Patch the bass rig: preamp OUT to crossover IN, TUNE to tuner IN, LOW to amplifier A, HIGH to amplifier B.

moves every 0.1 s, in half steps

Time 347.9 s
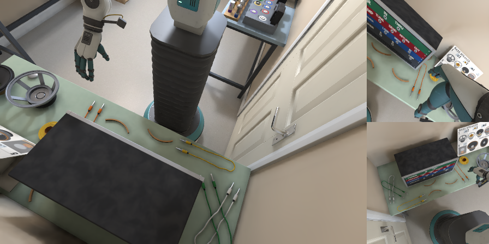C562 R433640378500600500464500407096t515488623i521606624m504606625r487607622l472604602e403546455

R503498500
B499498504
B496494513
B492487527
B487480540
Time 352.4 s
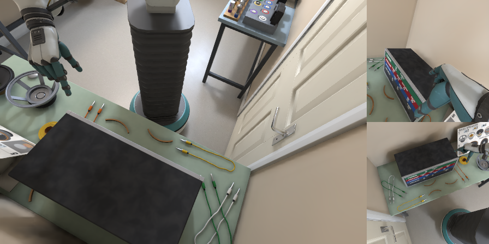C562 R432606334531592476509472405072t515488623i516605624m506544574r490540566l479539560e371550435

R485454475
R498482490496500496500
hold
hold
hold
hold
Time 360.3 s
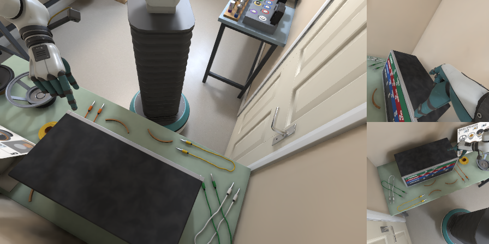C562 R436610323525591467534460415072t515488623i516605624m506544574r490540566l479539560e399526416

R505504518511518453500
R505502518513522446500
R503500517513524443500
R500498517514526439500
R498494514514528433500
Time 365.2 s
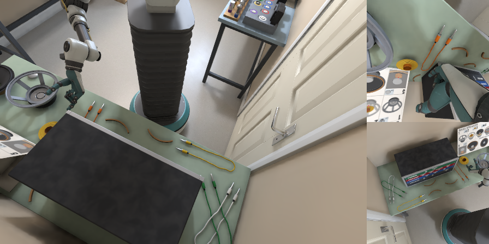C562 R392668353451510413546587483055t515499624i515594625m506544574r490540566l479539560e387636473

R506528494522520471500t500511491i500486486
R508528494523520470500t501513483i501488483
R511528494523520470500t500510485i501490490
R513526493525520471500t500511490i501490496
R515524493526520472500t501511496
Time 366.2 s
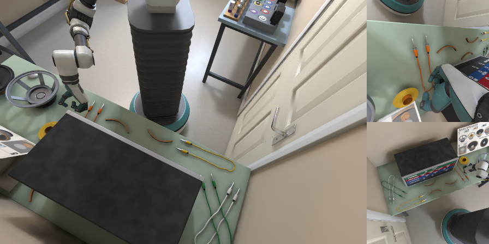C562 R396683351445563446578562493017t517523606i518567608m506544574r490540566l479539560e395643454

R521518495529518472500t500500499i500498499
R521516495528516474500t501505499i501494498m501500498r500500498l500500498
R521516498528516474500t500502499i500498499m501500500r500500499l500500499
R523516499529516472500t500506499i500496498m500500498r500500498l500500498
R523514499529518472500t500500501i499503501m500500501r500500501l500500501
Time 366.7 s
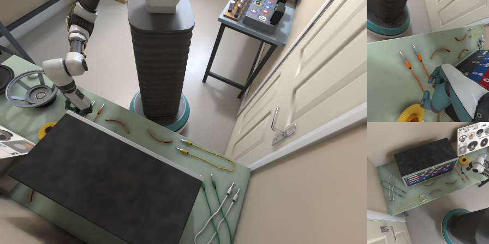C562 R401688352456584469589545494011t517528605i518564606m507544573r490540565l479539559e399643443

R524514501529516472500
R524514504529516472500
R524514504530516474500
R524512504529516475500
R526514505530516474500
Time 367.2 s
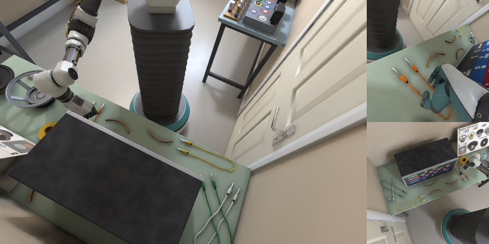C562 R407693353473596496596526490013t517527607i517566608m506544574r490540566l479539560e403642432

R527514509529516472500
R527516509529516472500
R527516512528516474500
R527514512529516475500
R526512513526514478500
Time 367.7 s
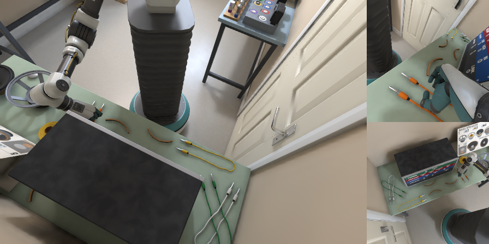C562 R414697356496598521598508481013t517527607i517566608m506544574r490540566l479539560e407640424

R523510511521512481500
R517506511514510485500
R512502508510506490500
R507500507506504494500
hold
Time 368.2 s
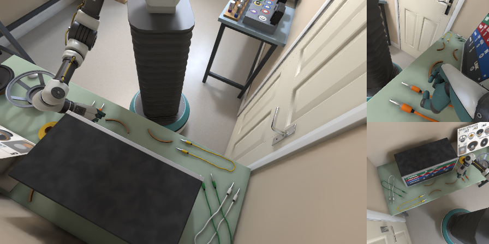C562 R418699358508594532597500475013t517527607i517566608m506544574r490540566l479539560e409638420

hold
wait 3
R500496503
R499494504
hold
hold
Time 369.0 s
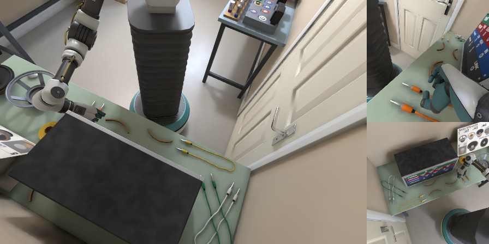C562 R418699358509594533597499474013t517527607i517566608m506544574r490540566l479539560e408638421

hold
R506502514
R506508525499500501500
R508518535497502503500
R508524532494502503500
R508528524
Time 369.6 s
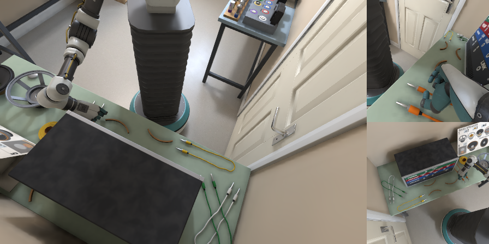C562 R419702363508595531596501474013t517527607i517566608m506544574r490540566l479539560e406641427

R505528513
R503522503
R503516500t500501500
R497506500t500503499i500497499m500500499r500500499l500500499
R494502503t500501500i500499500m499500500r500501500l501500500
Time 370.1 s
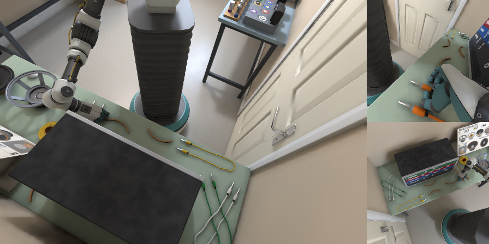C562 R419708364508595530596500474012t517528606i517566608m506544574r490540566l478539560e408642428

Rt500504499i500497499m500500499r500500499l500500499
Rt501506498i501494498m500500497r500500497l501500497
R500496503t500499501i500500501m500500501r500500501l500500501
Rt500502501i500496501r500500501l500500501
Rt500501501i500497501r500500502
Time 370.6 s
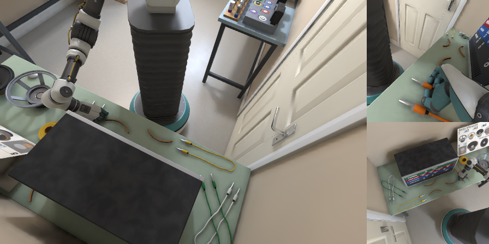C562 R418708364508595530596500474007t518531606i518563608m506543573r490540566l479539559e407642428

Rt500503500i501495500
Rt500504500i501495500
Rt500501499i500498499
Rt501505497i501495497m500500498r500500498l501500498
Rt501510494i502491494m500500497r500500497
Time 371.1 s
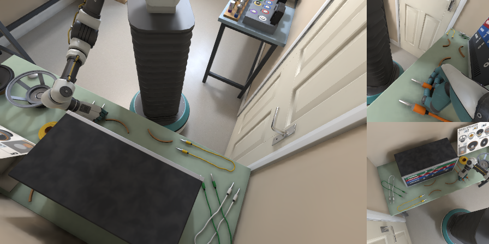C562 R418708364508595530596500474003t518533606i518559608m506544574r490540566l479539559e407642428

Ri502490494m500500497l501500497
R501494501t501511495i502489495m500500497r500500497
R501486501m500500497r500500497l501500497
R501478501i501490495m500500497
R501468501m500500497r500500497l500500498
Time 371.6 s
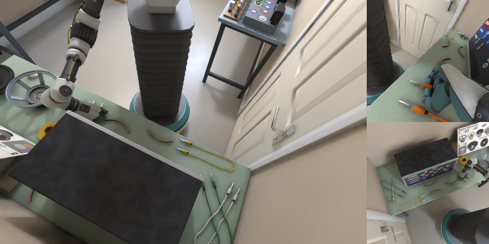C562 R418706364508595530596500474001t517535606i520557608m506544569r490540561l479539555e407642428

R501464501m500500497l500500498
R501462501
R503470503m500500497r500501498l500501498
hold
hold
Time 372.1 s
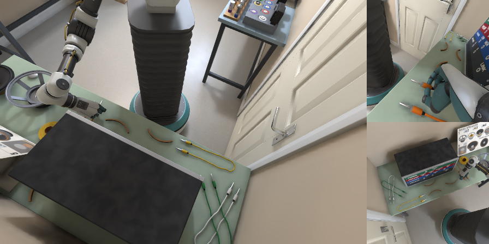C562 R418700364508595530596500474001t517535606i518557607m506544565r490541558l479540552e404641430

Rm500501498r499501499l500501499
hold
R501496501
Rr500501499l500501499
R503494500501504501500t503517491i503485490m500500501r500502499l500501500
R503490497504510507500t504522486i505480485
R504484493509520514500t504523485i505479485
R505476491510528521500t504523485i505478485m500500499
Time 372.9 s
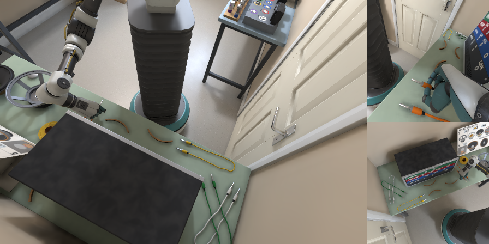C562 R418699364506594533595505468000t518536606i519557607m506545564r490543556l478542551e404641430

R507472490512534522500
R507470490511536524500
R507470490512536522500i505478484
R510470490511538524500
R510470490510538521500
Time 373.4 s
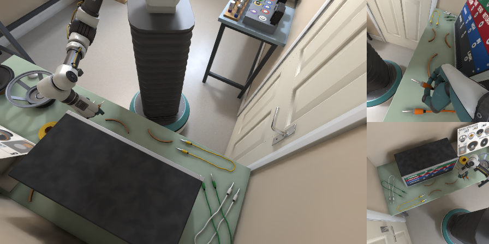C562 R419693361500591541579525445000t518536606i519557608m506545562r490543556l478542551e405643432

R511472488508540521500
R511472488508540518500
R512472487505540518500
R512474487505540518500
R514476488503542517500
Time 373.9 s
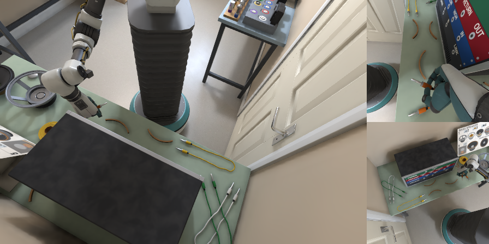C562 R422687358500589546553539425000t518536606i519557608m506545562r490543556l478542551e408645432

R514476488503542514500
R514476488502542513500
R515476487502542513500
R517478488500542511500
R517480488500544511500
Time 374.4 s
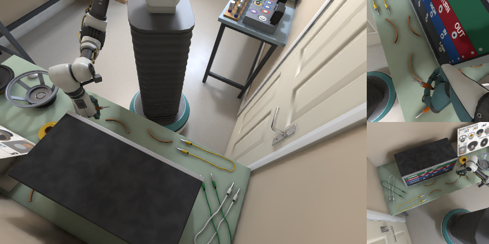C562 R425682355507588546520544413000t518536606i519557608m506545562r490543556l478542551e415648431

R517480491499544510500
R517480488497544511500
R517480491497542509500
R517482491499538507500
R514486494497532506500
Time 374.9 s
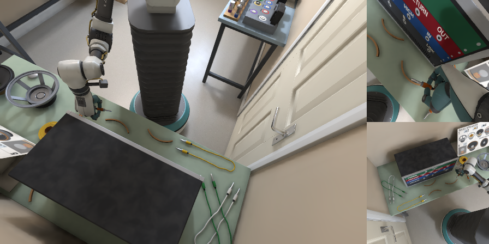C562 R429678352516590541486543411000t518536606i519557608m506545562r490543556l478542551e423650430

R510490495499522504500
hold
hold
hold
hold
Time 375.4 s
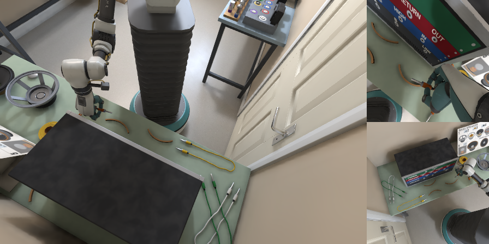C562 R430677351518590539476543413000t518536606i519557608m506545562r490543556l478542551e425650429

hold
hold
hold
hold
hold
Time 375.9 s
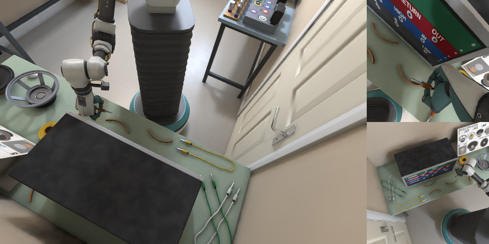C562 R430677351518590539476543413000t518536606i519557608m506545562r490543556l478542551e425650429

hold
hold
R507482493493498502500
R512462484483496503500
R520438473470492505500
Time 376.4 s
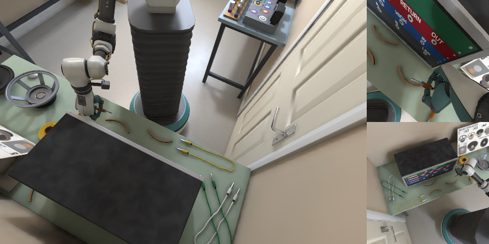C562 R430675350517592536477539411000t518536606i519557608m506545562r490543556l478542551e426650429

R523422467463492507500
R525410465459492508500
R523404470458492510500
R521402475458494510500
R518400481459496508500
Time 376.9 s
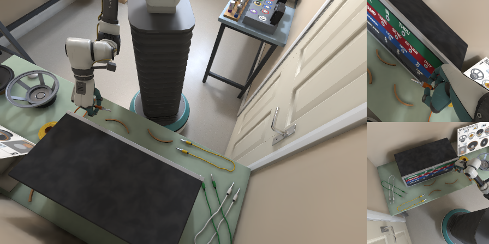C562 R435656341509599506481507402000t518536606i519557608m506545562r490543556l478542551e432651428

R515394484458498507500
R514390488458498507500
R511388494458500507500
R508384500458502507500
R504384507458506507500
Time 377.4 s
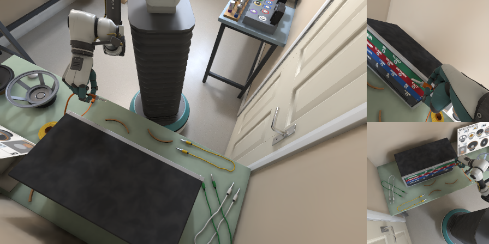C562 R437631337503596472483473405000t518536606i519557608m506545562r490543556l478542551e438651425

R502382510459510505500
R499380516459512503500
R498380517460514498500
R498384514463518492500
R500392506470522485500
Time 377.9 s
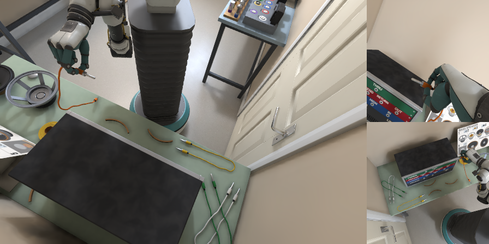C562 R436603339498582443474445421000t518536606i519557608m506545562r490543556l478542551e448648420

R510406493480524475500
R519424477489522468500
R529444464500520465500
R536456457508516463500
R544464454512514461500
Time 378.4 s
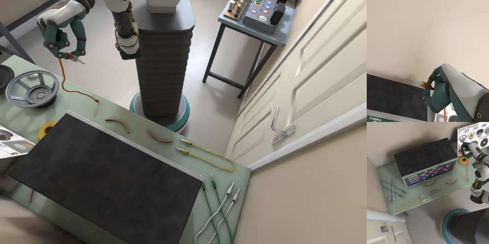C562 R441586332507577437448449432000t518536606i519557608m506545562r490543556l478542551e461635406

R547468453513514463500
R548472458515514467500
R546472463516512471500
R543476472515510476500
R535478481512508481500
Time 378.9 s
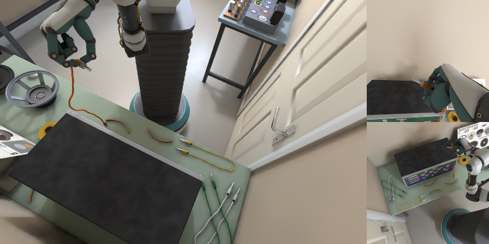C562 R450581323521580444431471433000t518536606i519557608m506545562r490543556l478542551e469621397

R527484489508506486500
R518486492505504491500
hold
R506494500
hold
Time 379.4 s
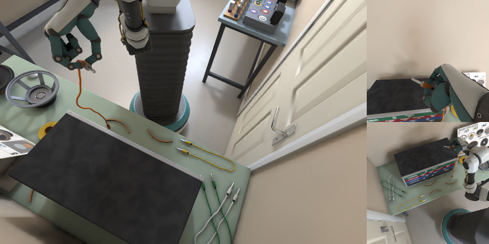C562 R455579320526581448427481435000t518536606i519557608m506545562r490543556l478542551e471616395

hold
hold
hold
hold
R503496506
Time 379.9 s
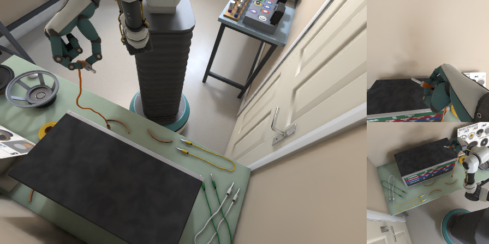C562 R455579320526581447427481435000t518536606i519557608m506545562r490543556l478542551e471616395

hold
hold
hold
hold
hold
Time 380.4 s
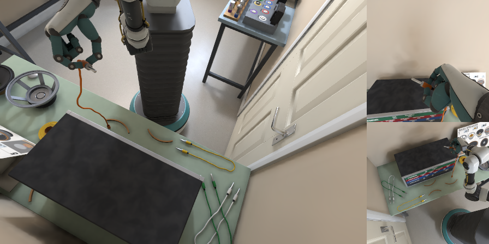C562 R455579321526581447427481435000t518536606i519557608m506545562r490543556l478542551e472616395

R477492503496506502500
R449488504490512502500
R413480508485520505500
R394474513480524506500
R383466522478528509500
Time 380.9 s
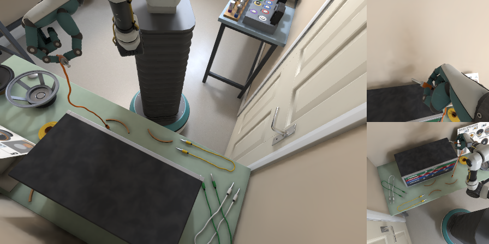C562 R441576321518577439421474445000t518536606i519557608m506545562r490543556l478542551e462619394

R385462529475528509500
R388458537473526511500
R391458543471524511500
R401472552469520506500
R419492556469512498500
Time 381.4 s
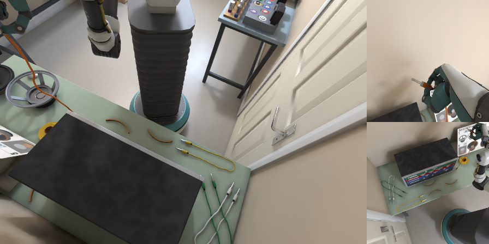C562 R414568328499562421414459469000t518536606i519557608m506545562r490543556l478542551e438625396

R469534542480500484500
R513570524495490470500
R548596504508484463500
R559602498515484461500
R561604500517486461500
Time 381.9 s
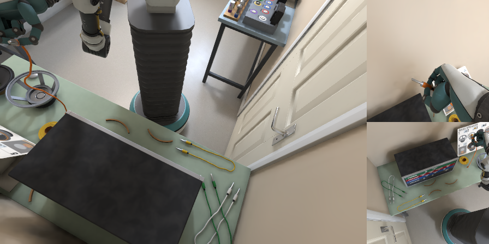C562 R416583333516556419409477466000t518536606i519557608m506545562r490543556l478542551e427637409

R558604503520488461500
R555602508523490461500
R555600511523492461500
R556596514524496463500
R556596514526498464500
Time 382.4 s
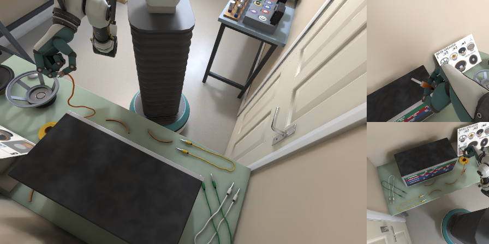C562 R428606335538560430409508458000t518536606i519557608m506545562r490543556l478542551e431646419

R556596514529500464500t503523486i505478483l500500499
R554594516527502465500
R551594518529504467500
R549592519530506468500
R546592516532510469500
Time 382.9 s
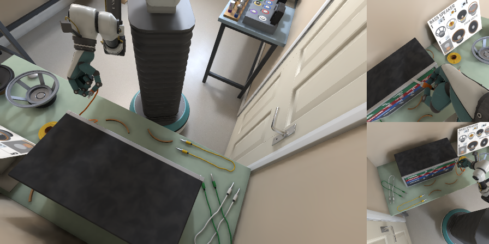C562 R442631339556561443417545467000t518536606i519557608m506545562r490543556l478542550e438652427

R546594513532514472500
R540590505532520478500
R535592500535522481500
R528592494535526486500
R522592488532528492500
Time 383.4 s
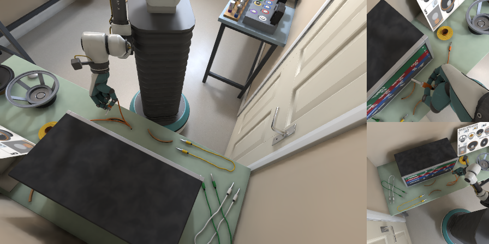C562 R451653340559564451425566495000t518536606i519557608m506545562r490543556l478542550e447653430

R515588478530530501500
R511582474530530506500
R505572472527530512500
R502562474523526516500
R501546479517520517500
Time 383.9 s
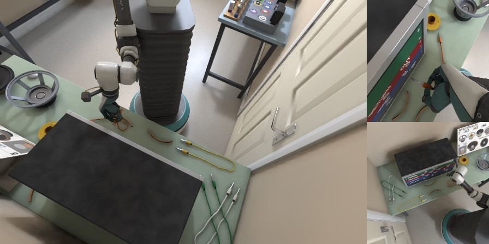C562 R452672335547576454425561525000t518536606i519557608m506545562r490543556l478542550e455650424

R501534484513514515500
R501520490507510513500
R503512494505506510500
hold
hold
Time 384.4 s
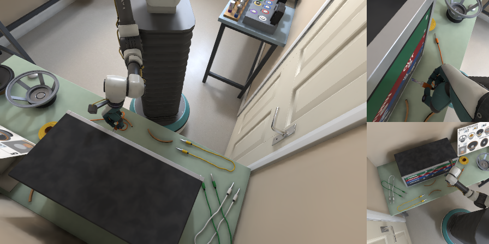C562 R451679331534584457422551537000t518536606i519557608m506545562r490543556l478542550e459647420

hold
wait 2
R498496496499502501500
R495494490499504501500
R494494483499504501500
R492494482499502501500
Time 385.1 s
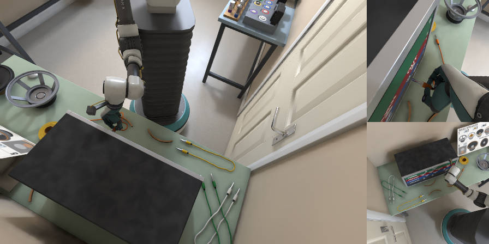C562 R450679329532584456422550538000t518536606i519557608m506545562r490543556l478542550e458646419

R494496483
R495496487499500501500
R498496493
hold
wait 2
R499496499
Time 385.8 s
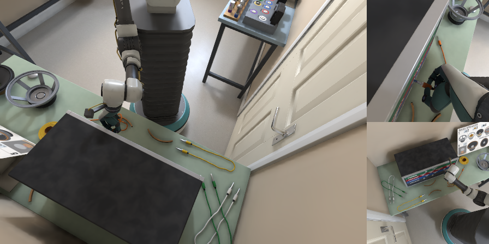C562 R449679326532584456422550538000t518536606i519557608m506545562r490543556l478542550e458644416

R496496493
R494496486
R493496485
R492496482
R493496485
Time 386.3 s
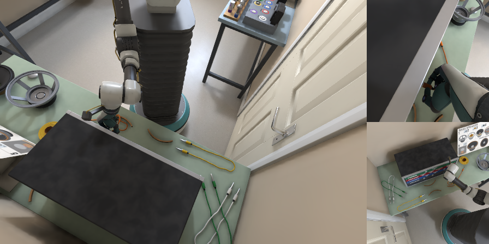C562 R448679324532584456422550538000t517536606i519557608m506545562r490543556l478542550e456643414

R494496489
R495496490
hold
hold
R499496499t504518490i504482488
R502496504t501506497i501493496
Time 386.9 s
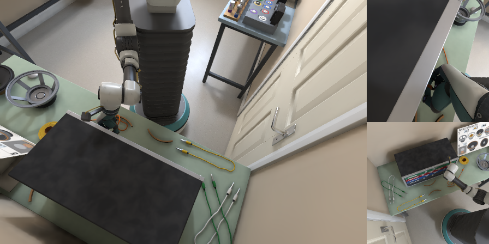C562 R448679323532584456422550538000t517536606i518557608m506545562r490543556l478542550e456642413

R504498507t500499500i500501500
R506498511t500497501i500503500
R510498518500498500500t500495501i500505500
R513500524t500494500i499507500m500499505r500498503l501498504
R513498524t500494499m500499506r500499503l500499503
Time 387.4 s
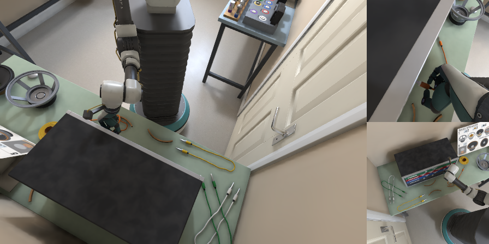C562 R448679325532584456422550538007t517531607i518561608m506545563r490543556l478542551e457644416

R510496518t500499500i499503500m500501507r500498507l501498506
Rt501501500m500500506r500500504l500499503
Ri500499500m500500505r500500504l501498503
Rm500499504r500500502l501499503
Rt500505500i501495500r500499504l501500503
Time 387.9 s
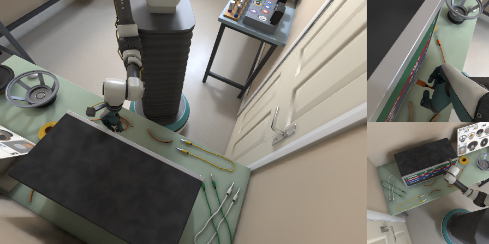C562 R450679328532584456422550538011t518529607i517565608m506544573r490541563l478538557e458645418

Ri501495500r500499503
R503496503i501494500
Ri500495500
Rt500501500
Rt500498499i500499499
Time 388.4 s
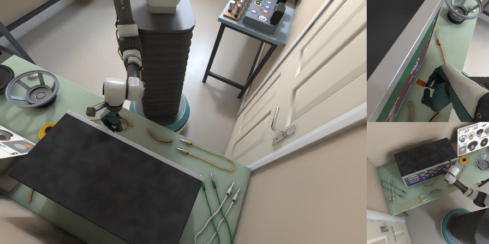C562 R450679328532584456422550538002t518534607i518558608m506543574r490540566l479539559e458645418

Rt500504497i501494497m500500499r500500499l500500499
Rt500503500i500499500m500500501r500499500l500500501
Rt501504498i501496498m500500499r500500499l500500499
Rt501509496i502491495m500500497r500500497l500501498
Rt501505497i501493496l501500497
